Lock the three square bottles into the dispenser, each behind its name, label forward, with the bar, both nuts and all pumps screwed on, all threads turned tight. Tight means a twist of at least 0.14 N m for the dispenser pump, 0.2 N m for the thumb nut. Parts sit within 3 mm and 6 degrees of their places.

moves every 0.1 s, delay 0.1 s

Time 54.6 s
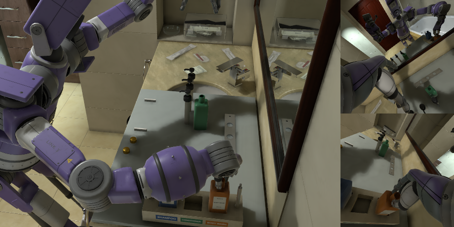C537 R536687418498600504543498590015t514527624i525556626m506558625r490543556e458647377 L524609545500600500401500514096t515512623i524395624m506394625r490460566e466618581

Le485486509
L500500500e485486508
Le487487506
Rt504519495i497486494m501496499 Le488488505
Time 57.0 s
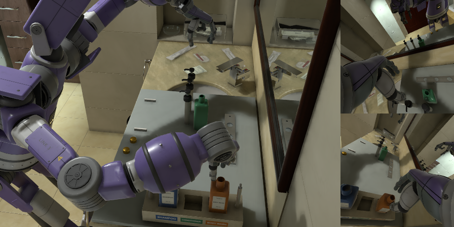C537 R529668411499600503544498590047t515514625i523576626m507576626r490542560e453638371 L527640538500600500411500455055t515487624i524417625m506416625r490460566e458608584

R474467474499501500500t500500499r500499505 L502531492500481500500t500502500m500501500r500500501e515497487
R473468473499501500500t500502500r500499504 L503532492500482500500r500500501
R473469473499501500500 L503532492500482500500t500503500
R473470473499501500500 L503533492500481500500
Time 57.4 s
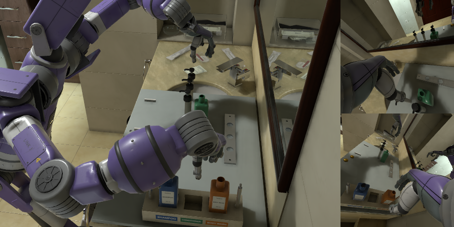C537 R518654400500600501546499589050t515514624i523579625m507579626r490541565e443633363 L528654534500600500427500432056t515488624i524417626m506417625r490460566e465608578

R476472475499501500500 L503532491500481500500
R482480482499501500500 L502531491500482500500
R488486488 L502533492500482500500
R494494494 L503533492500482500500e518508481
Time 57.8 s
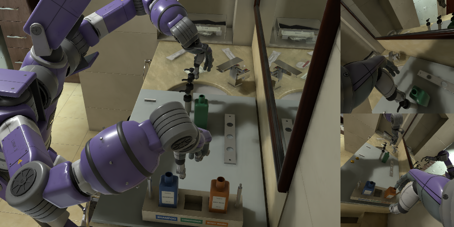C537 R510645392501600500547500588050t515514624i523579625m507579626r490540566e437630359 L529668531500600500448500415056t515489624i524417626m506417625r490460566e473611571

L503532492500482500500e518508479
R500500500 L503525493500485500500
L502519495500489500500
L501511497500494500500
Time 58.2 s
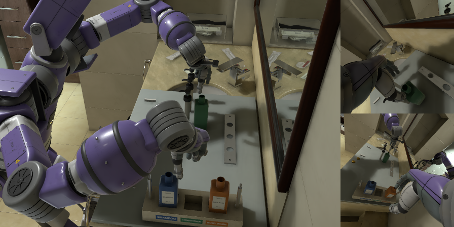C537 R509644391500600500547500588050t515514624i523579625m507579626r490540566e437630359 L530679528500600500468500405056t515489624i524417626m506417625r490460566e480615563

L500504499500498500500
hold
L500500500
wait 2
L499511501t500495500i500505500m500505500
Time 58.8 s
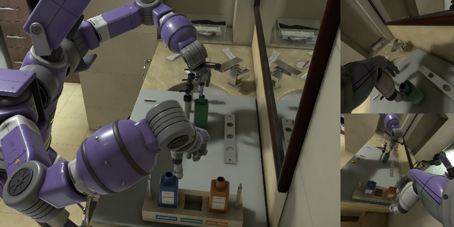C537 R509644391500600500547500588050t515514624i523579625m507579626r490540566e437630359 L530680527500600500470500405056t515489624i524417626m506417625r490460566e480616563

L498522502
L499526502499500501500t500495500i500505500m500505500
L500522501t500496500i500505500m500505500
L500513500t500496500i500505500m501505500
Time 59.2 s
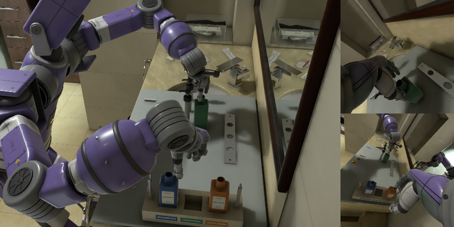C537 R509644392500600500547500588050t515514624i523579625m507579626r490540566e437630359 L530689528499600500470499405045t515483624i524423626m506423625r490460566e481620563

Lt500496500i500506500m501505500
Lt500496500i500506500m500505500
L500500500t500496500i500506500m500505500
Lt500496500i500506500m500505500
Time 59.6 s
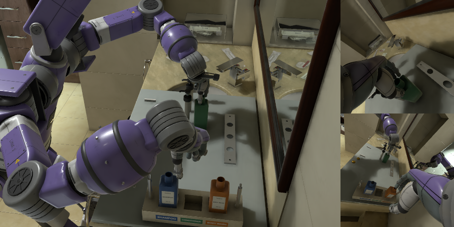C537 R509644391500600500547500588050t515514624i523579625m507579626r490540566e437630359 L530690528499600499470499405033t515479624i524431626m506430625r490460566e481621563

Lt500496500i500506500m500505500
Lt500496500i500506500m500505500
Lt500496500i500506500m500505500
Lt500496500i500506500m500505500
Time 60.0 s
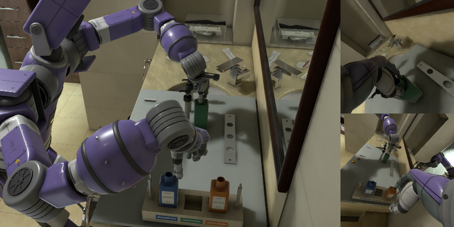C537 R509644391500600500547500588050t515514624i523579625m507579626r490540566e437630359 L530691528499600499470499405022t515474624i524438626m506436625r490460566e481621563

Lt500496500i500506500m500505500
Lt499500500i500501499m500505500
Lm500505500
Lt500495499i499505499m500501499
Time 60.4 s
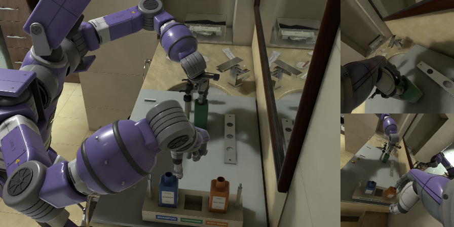C537 R509644391500600500547500588050t515514624i523579625m507579626r490540566e437630359 L530690528499600499470499405019t515475625i524440625m507441626r490460566e481621563

Lt501487497i499508498m500503498r500500498
Lr500500497
Lt502486497i499507498m499504498r500500497
Lt502486497i498507498m499505498r500500497
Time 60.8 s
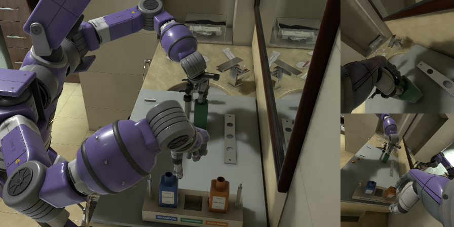C537 R509644391500600500547500588050t515514624i523579625m507579626r490540566e437630359 L530691528499600499470499405016t514473624i525442626m507441625r490460563e481621563

Li498508498r500500497
hold
Li498509497r500500497
hold
L500499500
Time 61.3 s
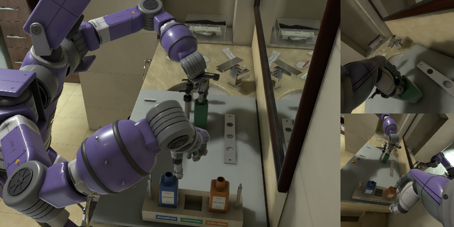C537 R509644391500600500547500588050t515514624i523579625m507579626r490540566e437630359 L530690528499600499470499405016t514472625i524442626m506441625r490460560e481621563

L500489500t503486496r500499498e499492500
L499477499e497486500
L499466494e498483497
L498461489500501500500r500499499e499482494
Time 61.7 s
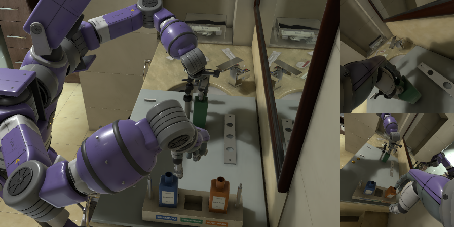C537 R509644392500600500547500588050t515514624i523579625m507579626r490540566e437630359 L530684528499600500470499405016t515472624i524442626m506441625r490459557e480616563

L498468486500507500500t502485496i498510496r500499499
L498479486500514500500r500499499
L498488486500518500500m500505498r500499499
L498491485500518500500t503484496
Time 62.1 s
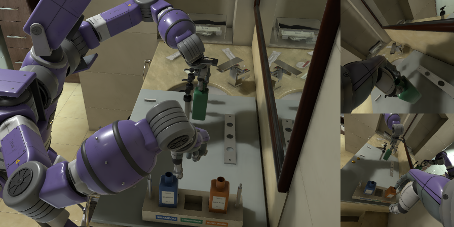C537 R509644391500600500547500588050t515514624i523579625m507579626r490540566e437630359 L529672522500600500457499410016t515472624i525442626m506441625r490458556e479611562

L497493482500519500500
L497495481500519500500i497510496m500506497
L497498481500519500500i497511496
L497499480500519500500t503483495e499495499
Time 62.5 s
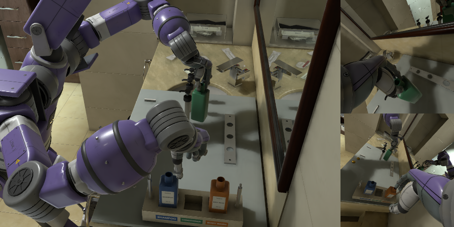C537 R509644391500600500547500588050t515514624i523579625m507579626r490540566e437630359 L528670514499600500434500425016t515472625i524442626m506441625r490457556e479610562

L496500479500519500500
L496499479500519500500t503482495
L497500479499519500500i498512496
L497500479499519500500
